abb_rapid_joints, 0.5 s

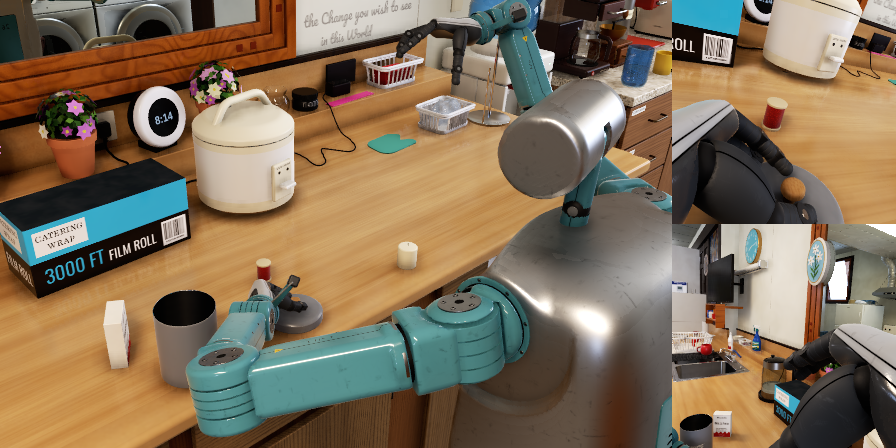R joints 95 31 -17 69 -75 92 -165, 518 -181 459, -21 75 -62, 71 56 43, 96, tips 15 -12 123, 21 106 124, 4 106 125. L joints 82 61 -98 106 81 -7 63, 537 147 41, 0 -84 -55, -100 0 0, 19, tips 15 -23 125, 15 -70 125, 7 -44 65. Torso joints 283. Camera -321 828 827, 64 -59 -49, -67 -74 2
T_ROB_R: MoveAbsJ [95.5,30.9,-17.1,68.9,-75.5,92.0,-165.1], vmax, fine, tool0;
T_ROB_R: g_MoveTo 96.0;
T_ROB_R: Set_thumb [15.0,-12.0,123.1];
T_ROB_R: Set_index [21.2,105.6,124.2];
T_ROB_R: Set_middle [4.0,106.3,125.3];
T_ROB_L: MoveAbsJ [82.5,61.1,-97.8,105.6,81.1,-7.4,63.0], vmax, fine, tool0;
T_ROB_L: g_MoveTo 19.0;
T_ROB_L: Set_thumb [15.5,-23.3,124.6];
T_ROB_L: Set_index [15.4,-70.4,125.4];
T_ROB_L: Set_middle [6.6,-44.2,65.0];
Set_torso [283.3];

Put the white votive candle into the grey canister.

T_ROB_L: MoveAbsJ [82.4,61.1,-97.8,105.6,81.1,-7.4,63.1], vmax, fine, tool0;
T_ROB_L: g_MoveTo 32.0;
T_ROB_L: Set_thumb [15.5,-13.9,124.5];
T_ROB_L: Set_index [15.5,-79.0,125.3];
T_ROB_L: Set_middle [6.6,-44.0,73.3];
